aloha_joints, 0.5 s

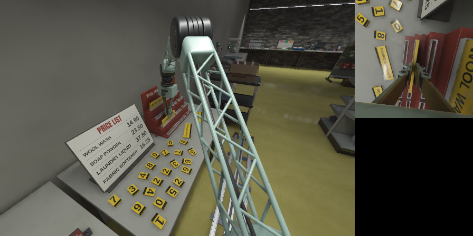R joints 8 47 73 0 60 -138, 958 -130 136, 0 0 -100, 77 64 0, 9. Torso joints 38. Base. Head -23 32. Camera 62 175 689, 78 -33 -53, -39 -92 0
[0.139, 0.829, 1.269, 0.002, 1.047, -2.404, 0.05, 0.038, 0.000, 0.000, 0.000, -0.403, 0.557]

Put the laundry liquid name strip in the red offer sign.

[0.140, 0.830, 1.271, 0.003, 1.043, -2.404, 0.09, 0.038, 0.000, 0.000, 0.000, -0.402, 0.557]
